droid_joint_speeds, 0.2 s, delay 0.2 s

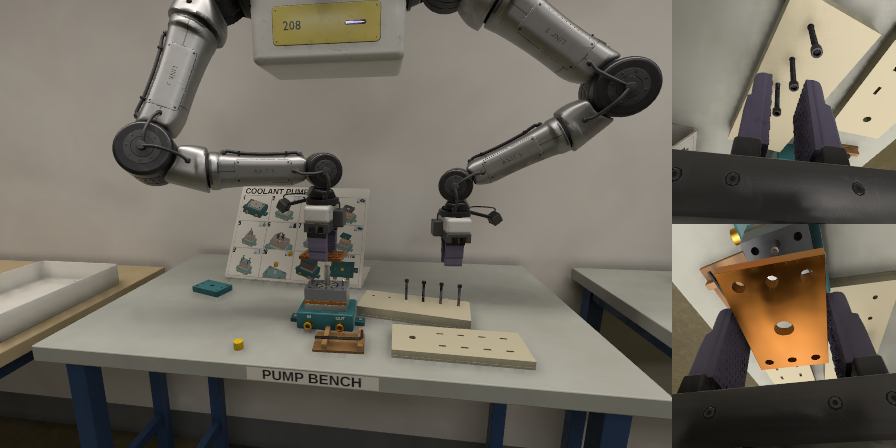R joints 27 18 -110 115 19 -89 29, 91 -10 1027, 0 0 -100, -99 15 0, 58. L joints 11 59 -110 120 -7 -61 18, 4 277 990, 0 0 -100, 100 7 0, 20. Torso joints 708. Base. Camera 817 111 1240, -97 -13 -21, -13 99 -1

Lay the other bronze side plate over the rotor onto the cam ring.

[0.01, 0.00, -0.01, -0.01, 0.00, 0.01, -0.05, 0.49, 0.00, 0.00, 0.00, 0.00, 0.00, 0.00, 0.00, 0.79, 0.000, 0.000, 0.000, 0.00]
